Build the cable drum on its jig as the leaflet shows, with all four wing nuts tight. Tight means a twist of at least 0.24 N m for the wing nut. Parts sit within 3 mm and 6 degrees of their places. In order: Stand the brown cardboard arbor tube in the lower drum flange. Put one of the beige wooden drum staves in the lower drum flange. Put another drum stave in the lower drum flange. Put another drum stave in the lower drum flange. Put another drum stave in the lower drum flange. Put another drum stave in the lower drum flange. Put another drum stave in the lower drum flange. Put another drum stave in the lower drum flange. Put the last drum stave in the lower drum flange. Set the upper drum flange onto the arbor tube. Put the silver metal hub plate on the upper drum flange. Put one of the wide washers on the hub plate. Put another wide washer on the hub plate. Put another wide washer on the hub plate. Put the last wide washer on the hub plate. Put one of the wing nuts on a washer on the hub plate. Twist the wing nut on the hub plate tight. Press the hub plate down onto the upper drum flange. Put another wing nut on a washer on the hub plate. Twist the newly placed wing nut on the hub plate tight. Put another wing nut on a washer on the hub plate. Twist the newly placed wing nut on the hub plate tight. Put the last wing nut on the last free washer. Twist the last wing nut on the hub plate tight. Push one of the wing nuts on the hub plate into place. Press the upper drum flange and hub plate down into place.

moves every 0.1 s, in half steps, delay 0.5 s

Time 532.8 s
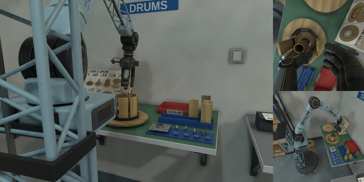C512 R486554551492599509507491599034t500470675i530527678m500528678r470528678e458414460

R627522466498512491500
R624520466498512491500
R623522467498512494500
R623522467498512494500e548532520
R626522467498512491500
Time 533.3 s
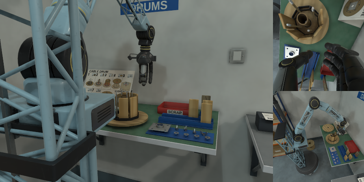C512 R516551543499600508519493598034t500470675i530527678m500528678r470528678e466415458

R623520467498512491500
R620520467496512493500
R610522470498510494500
R576526479498506494500
R544526487499504496500
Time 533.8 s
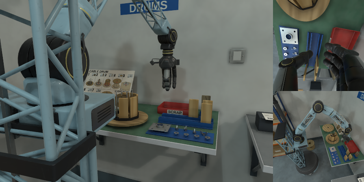C512 R550557533505600505529494595034t500470675i530527678m500528678r470528678e480422463

R517516496
R504506499
hold
hold
hold
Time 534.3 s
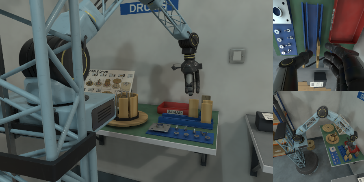C512 R580563525511599501538495592034t500470675i530527678m500528678r470528678e494432467

hold
R498514501t500503500i500497500m500497500r500497500
R500530503t500504500i500495500m500496500r500495500
R500536503i500495500m500496500
R500532500t500504500i500495500m500496500r500495500
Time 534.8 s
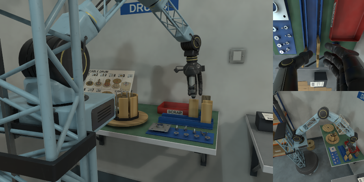C512 R583565525512599501539494592034t500470675i530527678m500528678r470528678e496434467

R499528498t500504500i500495500m500496500r500495500
R500522500t500504500i500495500m500496500r500495500
R500514500t500504500i500495500m500496500r500495500
R500506500t500504500i500495500m500496500r500495500
Rt500504500i500495500m500496500r500495500
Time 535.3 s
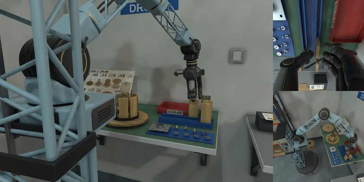C512 R583570525512599501539494592027t500473675i530523678m500524678r470524678e497436469

Rt500504500i500495500m500496500r500495500
Rt500504500i500495500m500496500r500495500
Rt500504500i500495500m500496500r500495500
Rt500499500i500498500m500496500r500499500
R500496500i500500499m500496500
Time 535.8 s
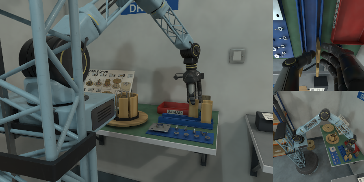C512 R582575525512599501539494592015t500480675i530515678m500518678r470516678e498439470

R499476498t500499500m500495500r500501499
R496452501502498499500t500505499i500497499m500499500r500497499e481476490
R476430512502492499500t500516494i500491497m500495497r500492497
R450426528500486500500t500524489i500487495m500490495r500487495
R422448543500480500500t500525487i500486494m500487494r500486494
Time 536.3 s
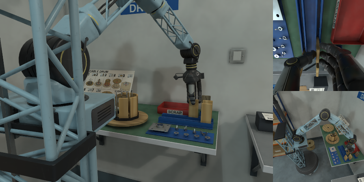C512 R582575525512599501539494592008t500481676i530511679m500513678r470512679e498439470

R401478552500474500500i500486494
R390494558498470501500t500524488
R392494560498470501500
R393494559500470500500m500487494
R393492556500470500500e451488506
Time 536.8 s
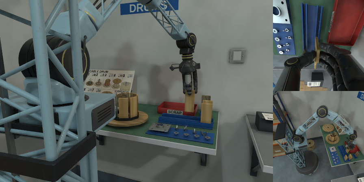C512 R575560529512599503531493595004t500483675i530509678m500511678r470510678e492431467

R392492557501472502500e453490505
R393494559501472502500e458494506
R395494558501470502500
R392492557501470502500
R392492557501470502500
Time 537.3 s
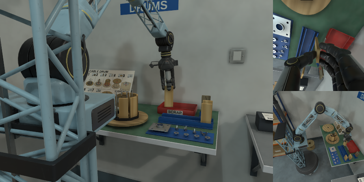C512 R546558545511599506504493600004t500484675i530509678m500511678r470510677e479425467

R392494554501470502500
R389496544501470502500
R383496531501470502500
R380498510503468500500
R382502488503466500500e458478480
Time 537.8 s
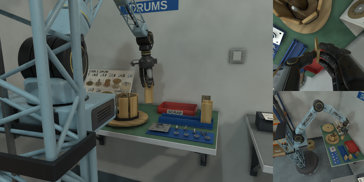C512 R519556559509599509479492598004t500484675i530509678m500511678r470510677e467424469

R388504464501468502500
R397506447500470503500
R425510427498474501500
R459514418500478500500
R494514433
